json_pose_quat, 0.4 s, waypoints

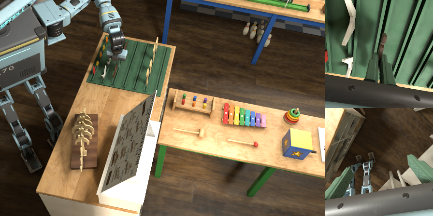R 433 -345 374, 0 0 -100, 0 -100 0, 110. L 206 527 76, -1 0 -100, 76 65 -1, 5. Base. Camera 1369 -210 1567, -41 42 -81, 61 79 9
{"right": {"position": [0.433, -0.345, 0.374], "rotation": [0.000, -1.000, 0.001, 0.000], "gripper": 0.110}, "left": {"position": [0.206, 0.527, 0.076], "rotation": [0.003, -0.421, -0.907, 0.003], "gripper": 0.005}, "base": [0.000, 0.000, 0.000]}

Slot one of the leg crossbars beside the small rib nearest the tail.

{"left": {"position": [0.299, 0.429, 0.136], "rotation": [0.003, -0.544, -0.839, 0.000], "gripper": 0.000}}
